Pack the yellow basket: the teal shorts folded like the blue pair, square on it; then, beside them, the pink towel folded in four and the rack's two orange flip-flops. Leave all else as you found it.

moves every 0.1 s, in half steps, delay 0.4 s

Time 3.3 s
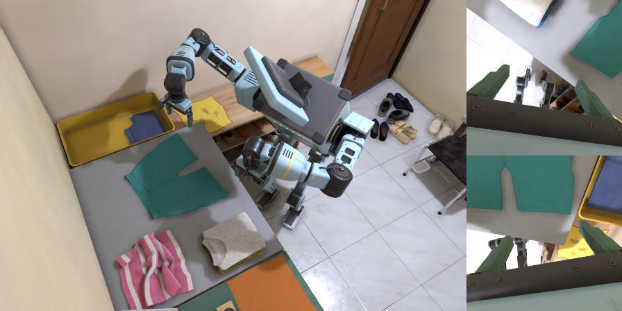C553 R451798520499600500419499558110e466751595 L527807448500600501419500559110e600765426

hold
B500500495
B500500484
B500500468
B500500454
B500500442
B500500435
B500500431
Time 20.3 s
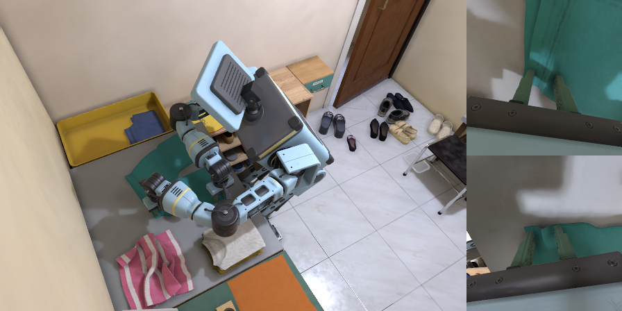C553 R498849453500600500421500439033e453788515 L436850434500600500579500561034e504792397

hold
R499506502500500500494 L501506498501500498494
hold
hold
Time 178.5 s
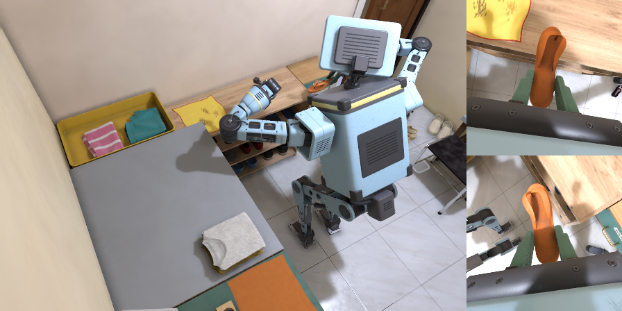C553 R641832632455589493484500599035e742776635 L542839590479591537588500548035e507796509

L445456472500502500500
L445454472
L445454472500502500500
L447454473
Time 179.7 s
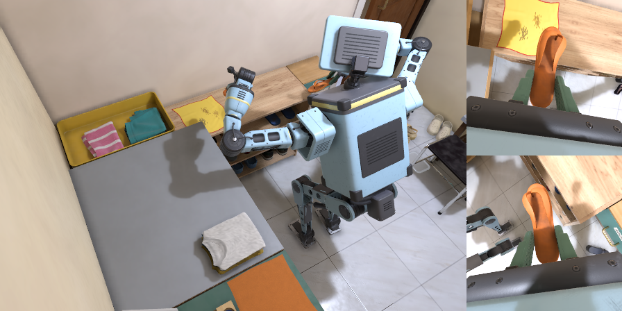C553 R641832632455589493484500599035e742776635 L511812575481591538589500546035e509789483

B509512504
B513516505
B516519506
B518523506
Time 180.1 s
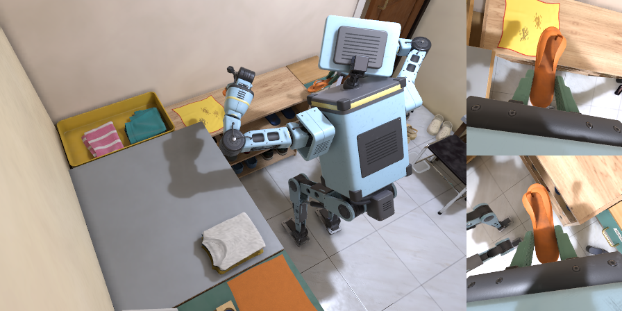C553 R639832633455589493484500599035e741776636 L510812575480591538589500546035e508789483

B521526507
B523529508
B525531509
L500500500500502500500 B527533510
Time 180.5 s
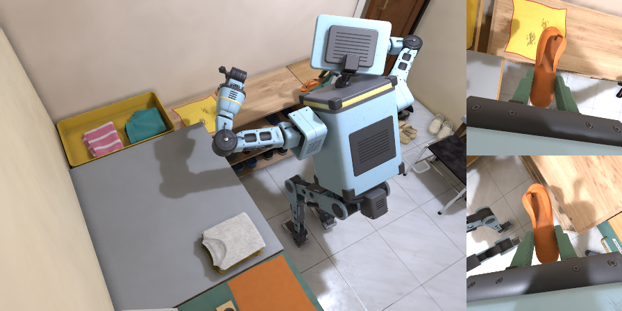C553 R628832634455589492483500598035e731776638 L499812575480591537588500547035e501789483

B528535511
B529537511
B530538511
B531539511
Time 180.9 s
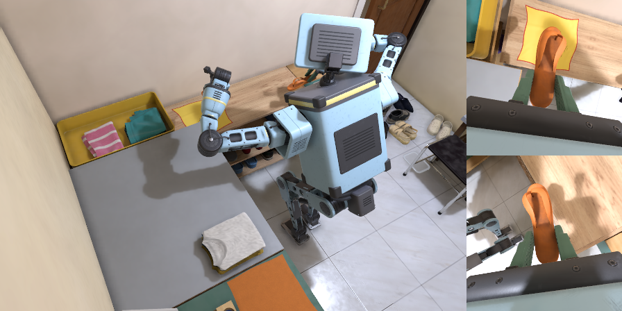C553 R609832636456589491480500598035e712776643 L482812574479591537587500549035e486789481

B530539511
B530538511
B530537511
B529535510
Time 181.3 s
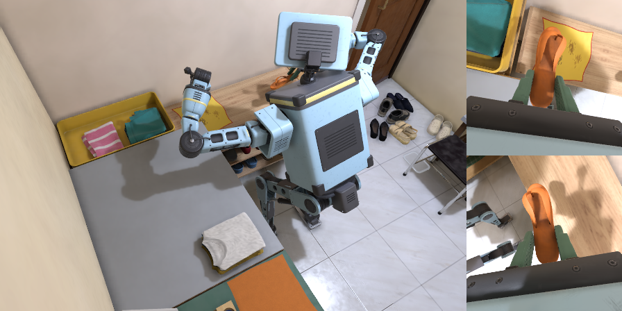C553 R584832638456589490477500597035e688776648 L459812571478591536586500552035e467789479

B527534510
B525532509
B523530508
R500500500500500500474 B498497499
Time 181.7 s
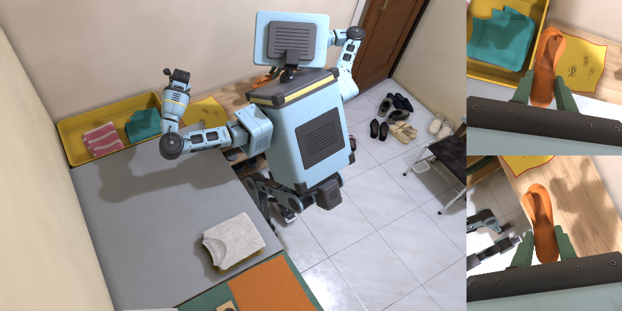C553 R562832639456589488474500597035e662776652 L439812568477591536584500554035e447789476

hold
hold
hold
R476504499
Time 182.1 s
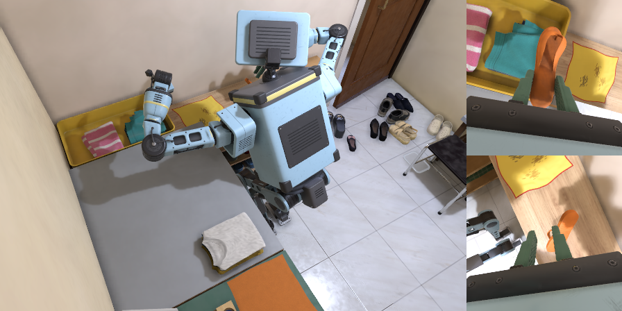C553 R541832639457589487471500596026e641776655 L420812565476591535582500557035e430789473

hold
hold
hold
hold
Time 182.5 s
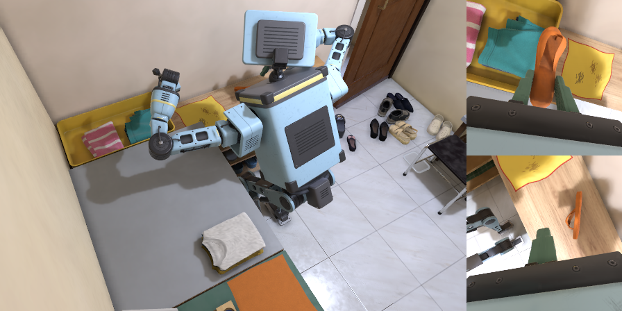C553 R547832639457589487472500596000e648776655 L425813566476591535583500556035e436789474

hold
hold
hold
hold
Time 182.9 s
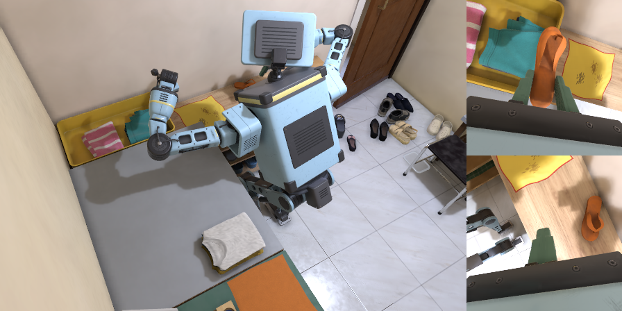C553 R547832639456589488472500596000e647776655 L425812566476591535583500556035e435789474

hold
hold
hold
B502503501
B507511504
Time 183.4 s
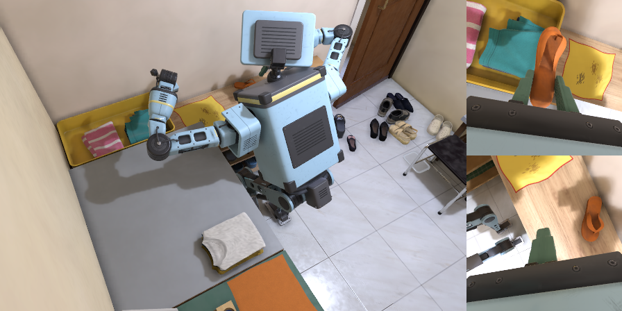C553 R546832639457589488472500596000e646776655 L425812566476591535583500556035e435789474

B513519506
B518526508
B520529509
B519527509
B516523508
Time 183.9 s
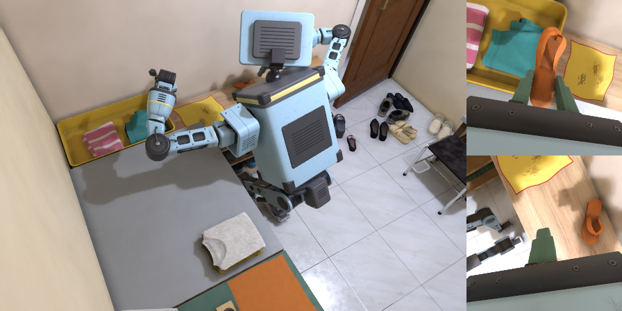C553 R543832639456589487471500596000e644776655 L422812565476590535582500557035e433789473

B511516505
B505508502
hold
hold
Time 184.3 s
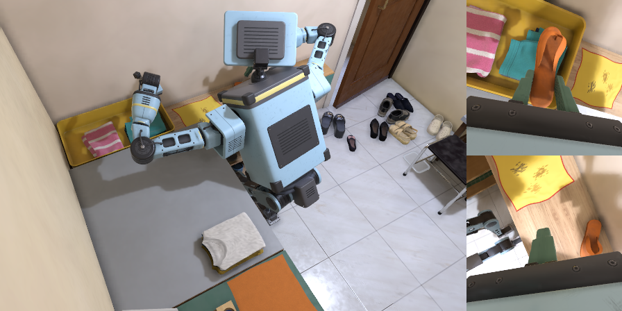C553 R524832637457589486469500595000e626776656 L406813560475591534581500559035e420789469

hold
hold
hold
hold
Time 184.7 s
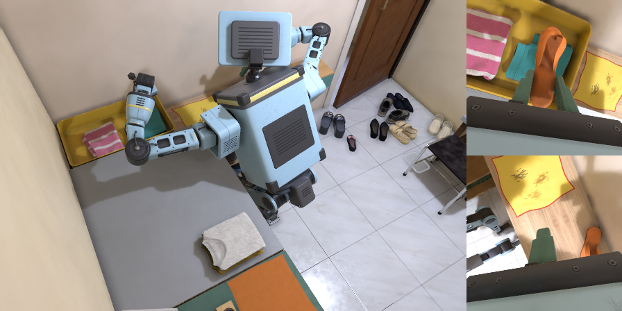C553 R520832637457589486468500595000e619776656 L402812559475591534581500559035e415789467

L478502491498502504500
L453506483498506508500
L441508479497508510500
L443508480497506510500
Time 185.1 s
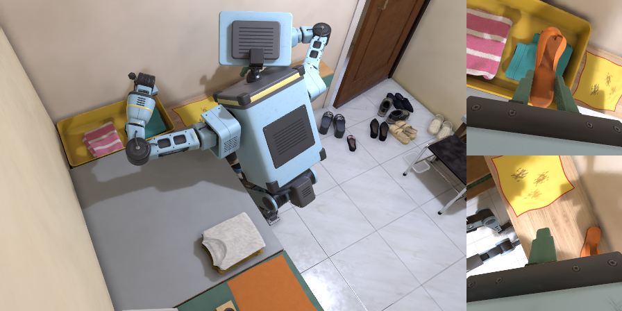C553 R520832637457589486468500595000e620776656 L402812559475591534581500559035e415789468

L443508480497506510500
L443508480496506512500
L443508480496506512500
L444508478497506510500
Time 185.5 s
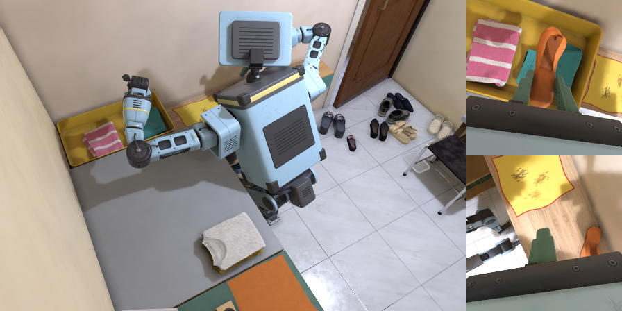C553 R520832637457589486468500595000e620776656 L394813556472590534583504556035e417789465

L443508480497508510500
L445506481497508510500
L445506481497506510500
L443506480497506510500
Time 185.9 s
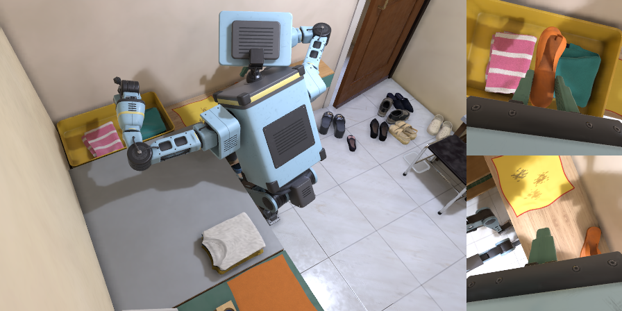C553 R520832637457589486468500595000e620776656 L380815551466588533585513551035e418790462

L444508478496506512500
L446508479496506512500
L445514481496506512500
L445522481498504513500
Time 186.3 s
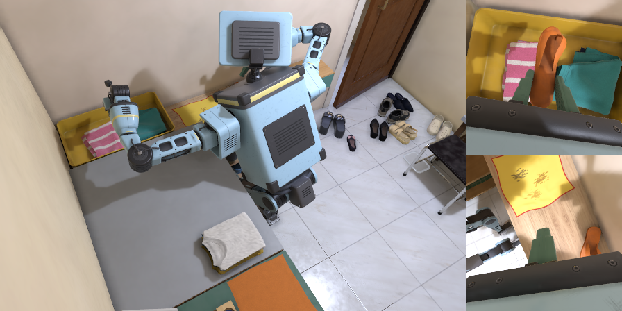C553 R520832637457589486468500595000e620776656 L367817547462586533586520546035e419790461

L446526479497504514500
L447526480495506513500
L447526480495506513500
L446528482495504513500
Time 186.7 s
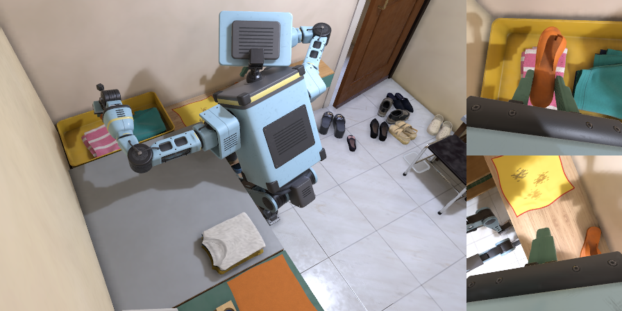C553 R520832637457589486468500595000e620776656 L355820543457584533586528541035e419791461

L447526480497504514500
L447526480495504513500
L446524479495504513500
L446526482495506513500
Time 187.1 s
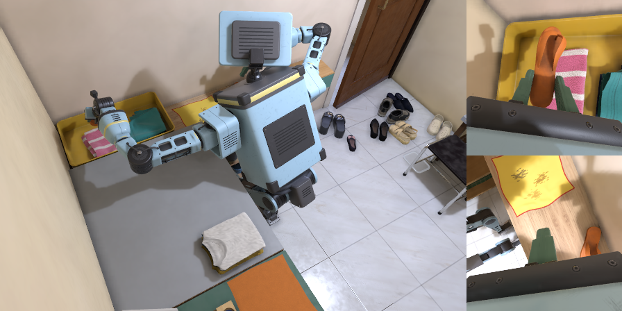C553 R520832637457589486468500595000e620776656 L343826538450580532585538537035e419792461

L446526482497506514500
L451524482497504514500e492502512
L469514486
hold
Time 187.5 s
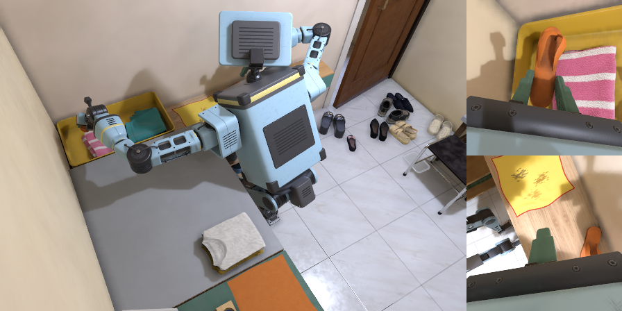C553 R520832637457589486468500595000e620776656 L331832534443576532582548533035e418794462

hold
hold
L494510499499502502500
L487522498496502503500
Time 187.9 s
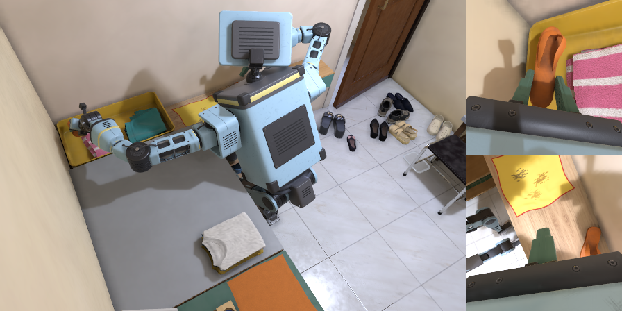C553 R520832637457589486468500595000e619776656 L322836531438572532579554530035e417794465

L484528496496502503500
L485526495498502504500
L487524495498502504500
L486528497
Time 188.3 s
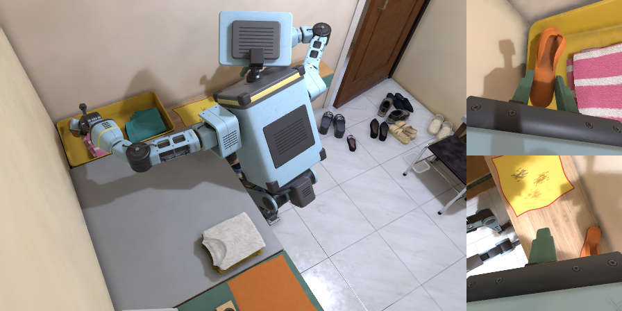C553 R520832637457589486468500595000e619776656 L322837531438572532578555529035e417795465

L487534498497502501500
L492540498496500503500
L494542499495500502500
L496538500
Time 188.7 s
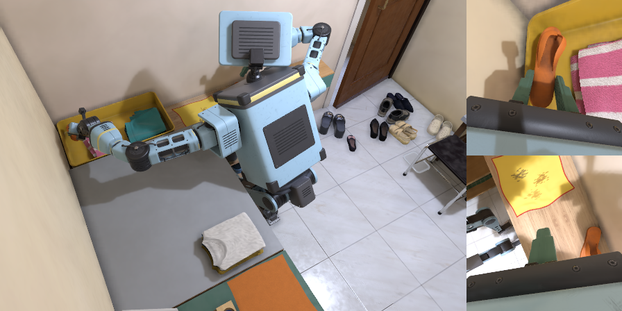C553 R520832637457589486468500595000e619776656 L318843530437571532578557526035e416796467

L498524499
hold
L500500500
hold
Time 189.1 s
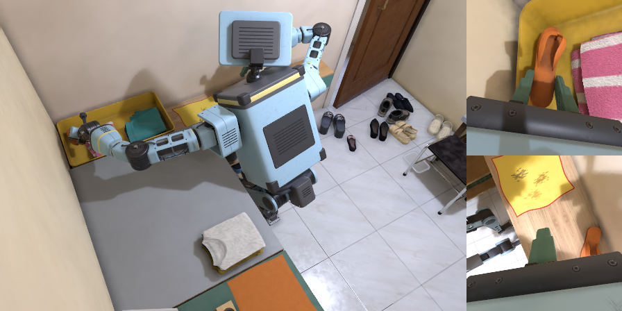C553 R520832637457589486468500595000e619776656 L316852530437571530577558524035e415799470

hold
L499508502498500499500
L499516502
L499520502497498501500
L500524500
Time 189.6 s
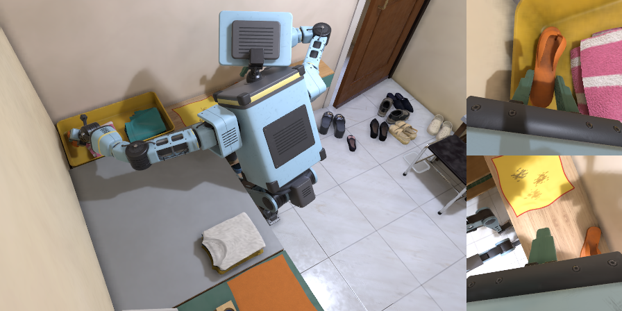C553 R520832637457589486468500595000e619776656 L316854530437571530577558524035e414800471

L500526504
L500526504497500496500
L502518505
hold
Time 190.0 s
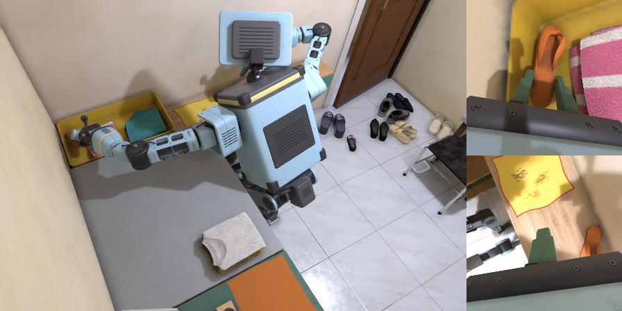C553 R520832637457589486468500595000e619776656 L316857530436571529577559525035e414801472

hold
L502506501
L502506501496502498521
hold
